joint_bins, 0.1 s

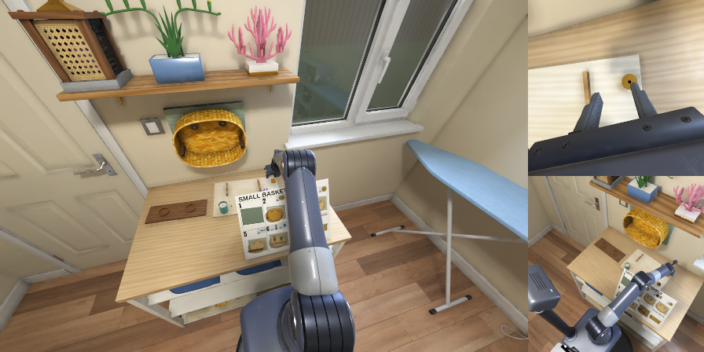R joints 11 72 45 14 39 -26, 768 -106 92, 43 7 -90, 10 -99 -3, 46. Torso joints 579. Base. Head -14 43. Camera 23 132 810, 71 -18 -68, -25 -97 0

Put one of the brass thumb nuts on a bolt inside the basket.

129 132 121 123 134 131 106 128 128 128 128 128 128
